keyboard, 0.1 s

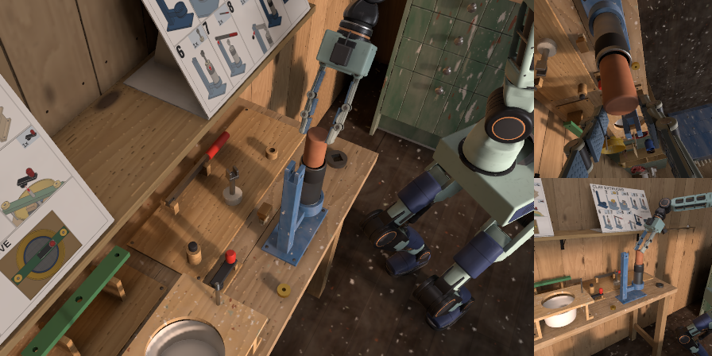R 138 708 726, -28 80 -53, 88 -1 -47, 44. Base. Camera 999, 4 77 64, 100 -5 0

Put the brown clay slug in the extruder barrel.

> f9 x5
